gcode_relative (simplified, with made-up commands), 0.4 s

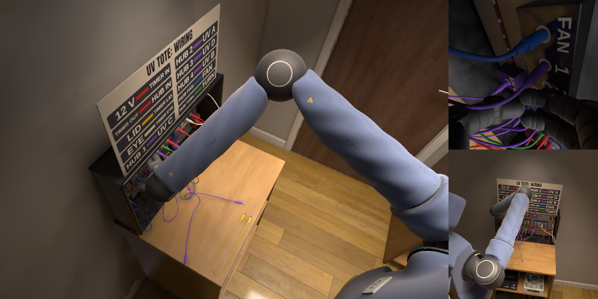R 912 60 170, 71 -25 -66, 67 -3 74, 0, tips 0 -10 158, 15 5 159, -15 7 160. Base. Camera 311 341 1132, 41 -45 -79, -68 -73 7

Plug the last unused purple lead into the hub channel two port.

G91 G1 X0.6 Y6.6 Z5.0
